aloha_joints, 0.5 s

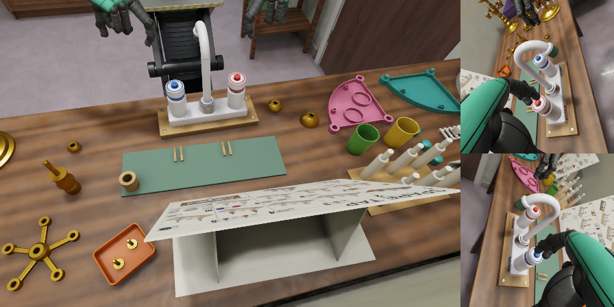R joints 120 80 -102 141 104 -56 -8, 341 -130 991, 2 0 -100, 38 92 0, 85, tips 15 -3 124, 24 96 125, 6 97 125, -10 40 66, -21 40 59. L joints 124 91 -106 139 110 -60 -23, 343 184 987, 1 -2 -100, -37 93 -2, 85, tips 15 3 125, 24 -96 126, 6 -97 125, -10 -40 65, -21 -39 60. Torso joints 223. Base. Camera 887 -40 1335, -52 15 -84, 22 98 5
[2.159, 1.589, -1.855, 2.424, 1.925, -1.051, -0.406, 0.88, 0.015, 0.003, 0.125, 0.024, -0.096, 0.126, 0.006, -0.097, 0.125, -0.010, -0.040, 0.065, -0.021, -0.039, 0.060, 2.101, 1.396, -1.777, 2.464, 1.810, -0.981, -0.136, 0.88, 0.015, -0.003, 0.124, 0.024, 0.096, 0.125, 0.006, 0.097, 0.125, -0.010, 0.040, 0.066, -0.021, 0.040, 0.059, 0.223, 0.000, 0.000, 0.000]

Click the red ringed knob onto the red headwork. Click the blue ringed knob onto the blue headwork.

[2.157, 1.627, -1.845, 2.435, 1.951, -1.085, -0.440, 0.88, 0.015, 0.003, 0.125, 0.024, -0.096, 0.126, 0.007, -0.098, 0.125, -0.010, -0.040, 0.065, -0.021, -0.039, 0.059, 2.083, 1.429, -1.779, 2.464, 1.851, -0.998, -0.224, 0.88, 0.015, -0.003, 0.124, 0.024, 0.096, 0.125, 0.006, 0.097, 0.125, -0.010, 0.040, 0.066, -0.021, 0.039, 0.060, 0.223, 0.000, 0.000, 0.000]
